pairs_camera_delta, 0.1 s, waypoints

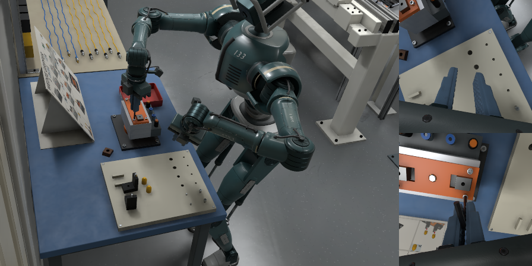R -230 -91 1608, -13 75 64, 68 54 -50, 5. L -65 22 1503, -28 34 89, 86 50 8, 24. Base. Camera 1155, 13 -75 -65

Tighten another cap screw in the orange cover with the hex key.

R: position x=-1 y=+2 z=+0 rotation rx=-4.8 ry=+29.6 rz=+25.2 grip=-5 | L: position x=+0 y=+0 z=+0 rotation rx=+0.2 ry=-0.3 rz=-0.3 | base forward=+0 left=+0 turn_left=+0.0
